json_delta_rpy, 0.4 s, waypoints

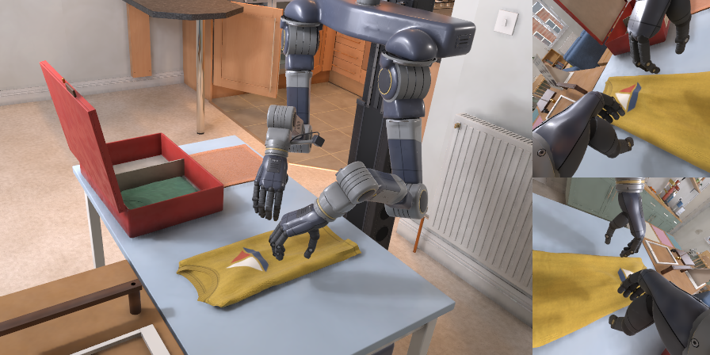R 370 121 86, -1 -1 -100, 68 73 -1, 44, tips 15 17 124, 21 77 125, 4 76 125, -13 77 122, -28 79 109. L 423 279 77, 0 0 -100, -73 68 0, 44, tips 15 -18 124, 21 -76 125, 4 -77 125, -13 -76 122, -27 -79 109. Base. Camera 1034 1001 776, -51 -72 -48, -83 55 6

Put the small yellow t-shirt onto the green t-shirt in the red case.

{"right": {"position": {"x": 37.5, "y": 4.6, "z": -33.9}, "rotation": {"roll": 0.0, "pitch": -0.6, "yaw": -10.9}, "thumb": {"thumb_x": 0.1, "thumb_y": -0.2, "thumb_z": 0.0}, "index": {"index_x": 0.0, "index_y": 0.1, "index_z": 0.0}, "middle": {"middle_x": 0.0, "middle_y": 0.1, "middle_z": 0.0}, "ring": {"ring_x": 0.0, "ring_y": 0.1, "ring_z": 0.0}, "little": {"little_x": 0.1, "little_y": 0.2, "little_z": 0.0}}, "left": {"position": {"x": -1.5, "y": -11.0, "z": -28.9}, "rotation": {"roll": -0.3, "pitch": 0.1, "yaw": 6.3}, "thumb": {"thumb_x": 0.1, "thumb_y": 0.3, "thumb_z": 0.0}, "index": {"index_x": 0.0, "index_y": -0.1, "index_z": 0.0}, "middle": {"middle_x": 0.0, "middle_y": -0.1, "middle_z": 0.0}, "ring": {"ring_x": 0.0, "ring_y": -0.1, "ring_z": 0.0}, "little": {"little_x": 0.1, "little_y": -0.2, "little_z": 0.0}}}
